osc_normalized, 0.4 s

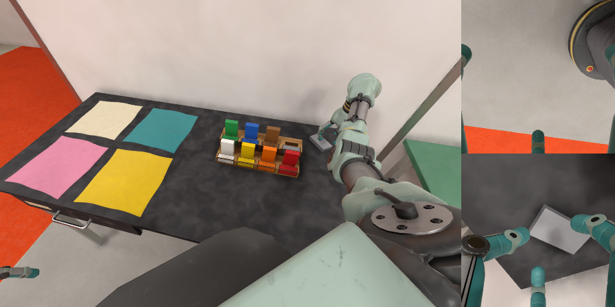R 408 -686 873, 5 -1 -100, 100 -8 5, 59, tips 0 -19 147, 41 24 147, -40 23 147. L 377 381 951, 0 -1 -100, 0 -100 1, 142, tips 0 82 147, 71 -41 147, -71 -41 147. Base. Head -28 49. Camera 93 -36 1449, 58 -32 -75, -48 -88 0

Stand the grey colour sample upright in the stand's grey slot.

[0.002, -0.007, -0.008, 0.000, 0.000, 0.000, 0.16, 0.000, 0.000, 0.000, 0.000, 0.000, 0.000, 0.000, 0.000, 0.000, 0.003, -0.009, 0.003, 0.000, 0.000, 0.000, -1.00, 0.000, 0.000, 0.000, 0.000, 0.000, 0.000, 0.000, 0.000, 0.000, -0.001, 0.002, 0.000, 0.000, 0.000]
